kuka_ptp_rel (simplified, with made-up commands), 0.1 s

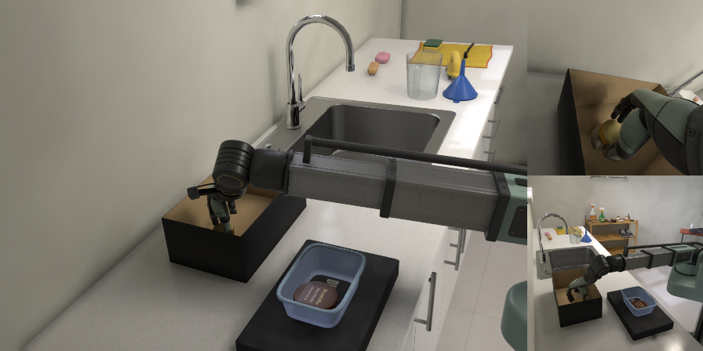R joints -60 97 156 147 -32 -78 61, 509 622 64, 0 0 -100, 100 1 0, 49, tips 15 15 124, 24 79 125, 6 79 125, -10 40 66. Torso joints 579. Camera -464 793 728, 84 -24 -49, -31 -95 -7

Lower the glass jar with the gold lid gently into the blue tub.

GRIP(41.8)
SET_thumb({thumb_x 0.0, thumb_y 1.0, thumb_z 0.0})
SET_index({index_x 0.0, index_y -2.0, index_z 0.0})
SET_middle({middle_x 0.0, middle_y -2.3, middle_z 0.0})
